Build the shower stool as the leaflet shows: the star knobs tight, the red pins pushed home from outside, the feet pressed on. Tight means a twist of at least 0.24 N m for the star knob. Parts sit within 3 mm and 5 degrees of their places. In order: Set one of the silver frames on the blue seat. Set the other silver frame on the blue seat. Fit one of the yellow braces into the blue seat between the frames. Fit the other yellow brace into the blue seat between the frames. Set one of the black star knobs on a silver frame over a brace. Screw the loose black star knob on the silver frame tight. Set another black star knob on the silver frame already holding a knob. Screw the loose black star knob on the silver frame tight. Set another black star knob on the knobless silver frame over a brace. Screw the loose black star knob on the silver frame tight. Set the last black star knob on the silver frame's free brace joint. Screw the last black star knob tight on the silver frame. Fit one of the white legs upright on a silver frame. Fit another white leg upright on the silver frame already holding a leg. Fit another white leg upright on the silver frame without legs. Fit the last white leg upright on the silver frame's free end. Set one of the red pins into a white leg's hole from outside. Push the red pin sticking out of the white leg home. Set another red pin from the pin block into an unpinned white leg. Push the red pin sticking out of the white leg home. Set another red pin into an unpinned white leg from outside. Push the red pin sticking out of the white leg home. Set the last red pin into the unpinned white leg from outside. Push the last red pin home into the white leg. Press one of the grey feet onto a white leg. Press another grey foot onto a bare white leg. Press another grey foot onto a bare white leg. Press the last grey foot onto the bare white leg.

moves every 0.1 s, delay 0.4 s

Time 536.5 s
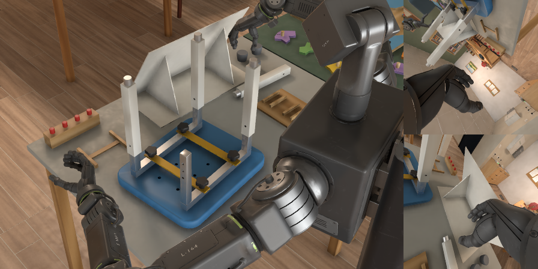C541 R534742639500600499402500522044t513511605i518567606m504567605r490568603l477569592e612697585 L420737494409497541459495409043t512489605i517433605m503433605r490433602l476431592e475711387

hold
hold
hold
hold
hold
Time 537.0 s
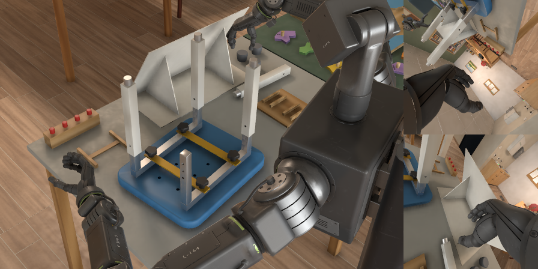C541 R533742639500600500402500521044t513511605i518567606m504567605r490568603l477569592e611697587 L419737492408497540460495409043t512489605i517433605m503433605r490433602l476431592e476711387

hold
R505507504502504499500t500499500i500502500m500502500r500502500l500502500
R510516510504509497500t500493500i500508500m500508500r500507500l500507499
R517526516507515496500r500507500
R520532520509519495500
R522535522510521494500
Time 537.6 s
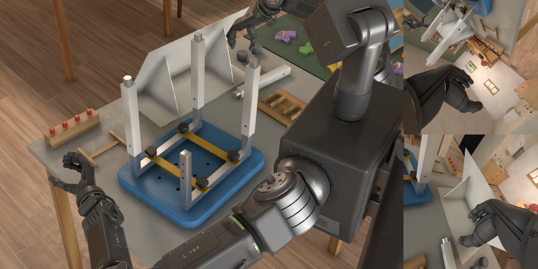C541 R533742639500600500402500521044t513511605i518567606m504567605r490568603l477569592e611697587 L420737492408497540460495409043t512489605i517433605m503433605r490433602l476431592e476711388

R523536523510521494500l500501500
R523536524510521494500
R523537524510522494500
R523538524511522494500
R522539523510521494500
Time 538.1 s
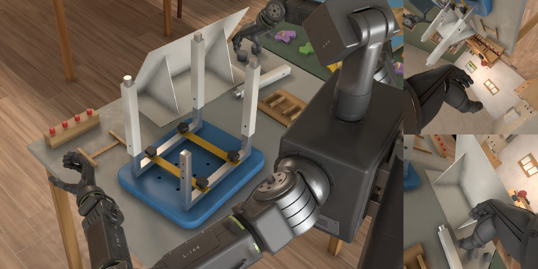C541 R539752646507599508409503541058t513504605i518575606m504575605r490575603l477576591e614698586 L420737493408497540460495409043t512489605i517433605m503433605r490433602l476431592e476711388

R520540522510519494500
R517541518508516495500
R512537512506511496500
R507530505503506498500
R503518501
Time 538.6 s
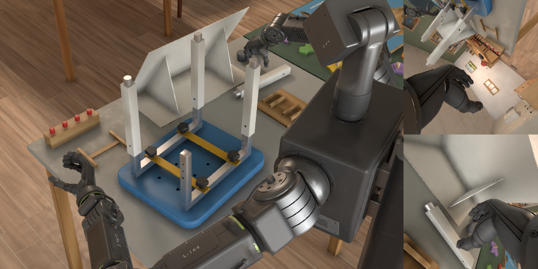C541 R549769657519596518426502567058t513504605i518575606m504575605r490575603l477577591e611703586 L420737493408497540460495409043t512489605i517433605m503433605r490433602l476431592e476711388

R501508499
hold
hold
hold
hold
